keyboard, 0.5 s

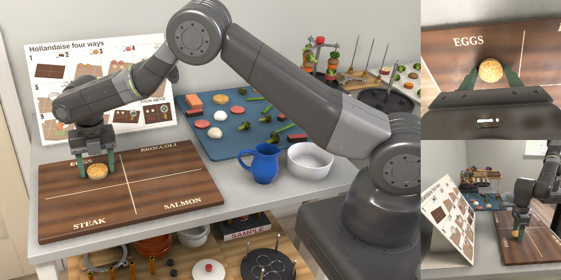R -284 661 847, 0 100 0, 94 0 34, 64. Base. Camera 696, 1 55 83, 100 -3 0

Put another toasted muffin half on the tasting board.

> d6 r22 w5
